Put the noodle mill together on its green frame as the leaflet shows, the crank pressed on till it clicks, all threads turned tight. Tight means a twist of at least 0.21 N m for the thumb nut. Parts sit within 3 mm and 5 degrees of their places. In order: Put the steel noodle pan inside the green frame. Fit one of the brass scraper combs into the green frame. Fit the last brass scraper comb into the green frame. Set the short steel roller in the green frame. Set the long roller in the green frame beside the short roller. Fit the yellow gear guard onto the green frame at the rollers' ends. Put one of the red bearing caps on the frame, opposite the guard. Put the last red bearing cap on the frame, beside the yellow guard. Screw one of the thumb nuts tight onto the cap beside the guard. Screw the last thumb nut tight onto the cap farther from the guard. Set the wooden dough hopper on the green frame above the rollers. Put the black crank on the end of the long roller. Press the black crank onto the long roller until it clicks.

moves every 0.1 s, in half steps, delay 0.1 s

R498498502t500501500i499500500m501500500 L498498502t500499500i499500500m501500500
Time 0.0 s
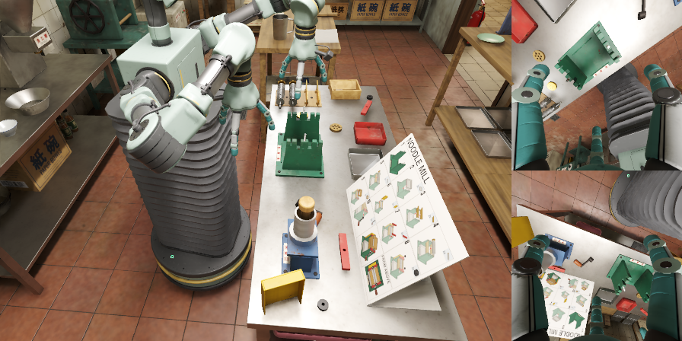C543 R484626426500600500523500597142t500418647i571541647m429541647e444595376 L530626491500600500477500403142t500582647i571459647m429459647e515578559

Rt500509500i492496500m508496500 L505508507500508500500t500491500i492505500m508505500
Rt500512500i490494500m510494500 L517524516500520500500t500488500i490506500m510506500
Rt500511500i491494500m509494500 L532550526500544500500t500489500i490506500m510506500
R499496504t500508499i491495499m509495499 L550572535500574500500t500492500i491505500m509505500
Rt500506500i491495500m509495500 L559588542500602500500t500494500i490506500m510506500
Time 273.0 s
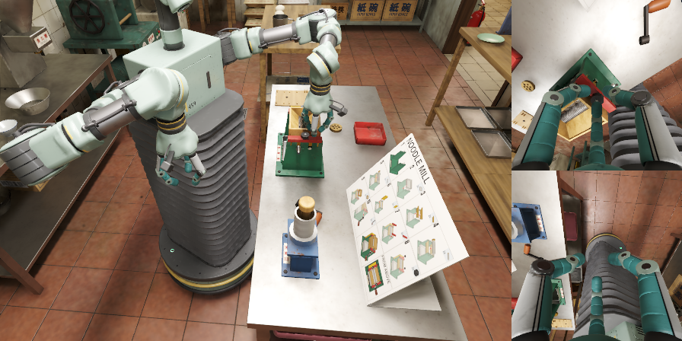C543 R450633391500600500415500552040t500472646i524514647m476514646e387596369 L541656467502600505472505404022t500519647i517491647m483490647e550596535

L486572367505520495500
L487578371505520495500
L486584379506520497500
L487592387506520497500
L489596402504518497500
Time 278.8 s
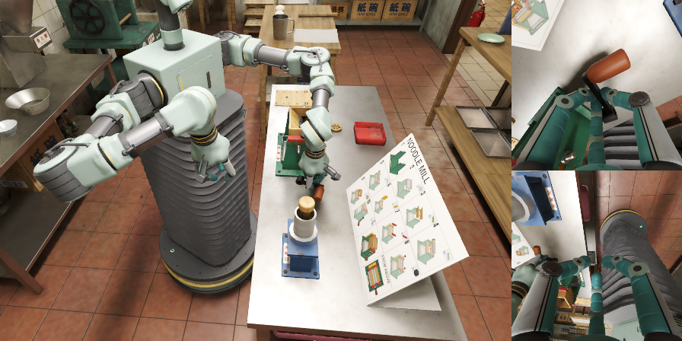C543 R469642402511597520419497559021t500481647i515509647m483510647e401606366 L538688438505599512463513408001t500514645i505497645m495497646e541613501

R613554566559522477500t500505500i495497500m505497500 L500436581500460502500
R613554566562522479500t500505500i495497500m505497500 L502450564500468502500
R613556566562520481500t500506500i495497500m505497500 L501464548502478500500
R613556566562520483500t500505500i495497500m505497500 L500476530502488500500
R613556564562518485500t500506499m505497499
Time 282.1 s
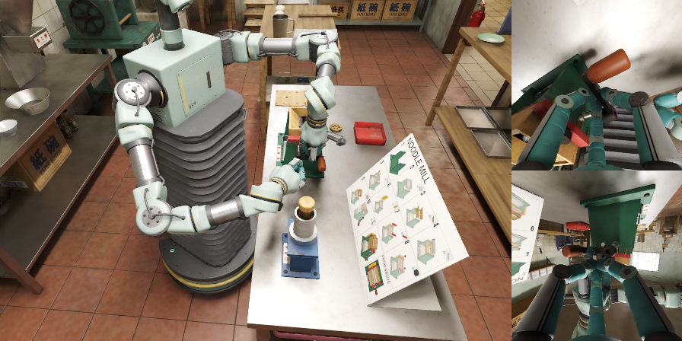C543 R526673439547531583432452556000t500492647i506503647m493503647e428659379 L539676457500600510492510401001t500514645i505497645m495497646e549608520

R500530565 L499514522492502503500
R501514563 L499504518
R501504559m505497497
R500500542i494498497
L498498502
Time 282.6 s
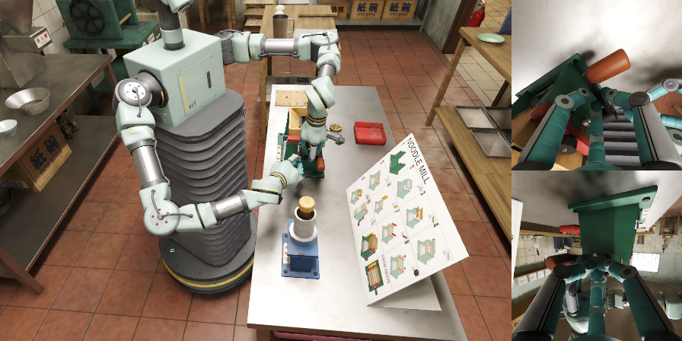C543 R526679451547531583432452556000t500492647i506503647m493503647e431664383 L539679460498600506491505401001t500514645i505497645m495497646e551611526

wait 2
Rm505497497
Rt500503498
L499496504
L499496508
L500496514
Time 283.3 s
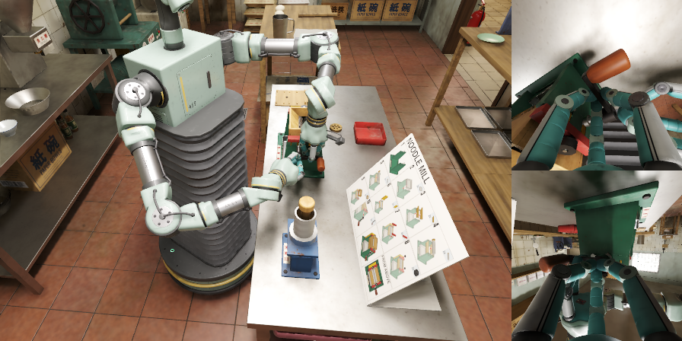C543 R526679453547531583432453556000t500492646i506504647m493503647e431665384 L539679460498600506491505401001t500514645i505497645m495497646e551611526

L500496516
L499496518500500498500
Rm504497497 L499498518
Rt500504498i495497497 L498498514
hold
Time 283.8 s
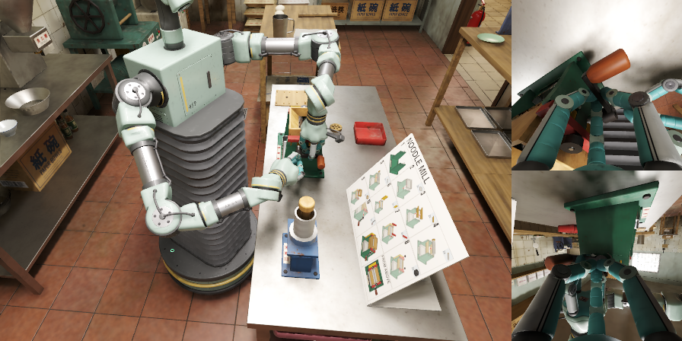C543 R526679453547531583432453556000t500492646i506504647m493503647e431665384 L539679463499600506491505401001t500514645i504497645m495497646e551611528

hold
Ri495498497
L498496502
hold
R499496506
R498496514
R500496526
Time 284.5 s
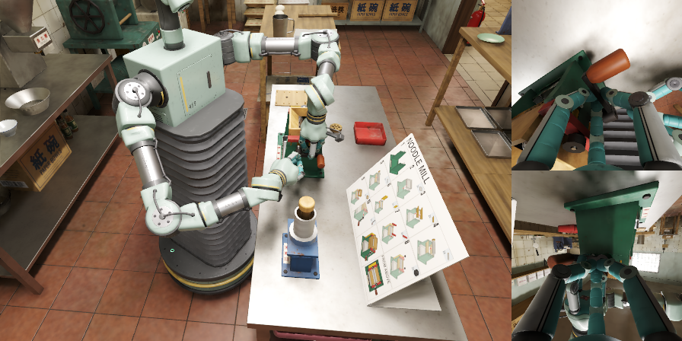C543 R526679453547531583432452556000t500492646i506503647m493503647e431665384 L539679464499600506491505401001t500514645i504497645m495497646e552611529

R501498532
R501498532 Lt500475484i471517473m530517472
R499498522 Lt500494497i492505495m508505495
Lt500501500i501500500m499500500
Lt500502500i502499500m498499500
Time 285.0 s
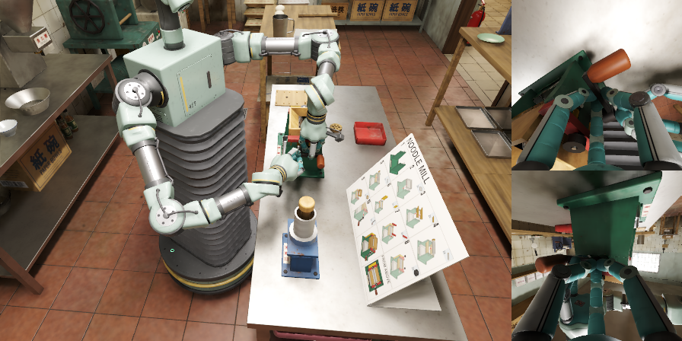C543 R527679458547531583432452556000t500492646i506503647m493503647e433665385 L539679464499600506491505401003t500516646i505496646m495496646e552611529

Lt500502499i502499499m498499499
Lt500502499i501499499m498499499
hold
Lt500500501i506497501m494497501
L498494502t500498501i506497501m494497501
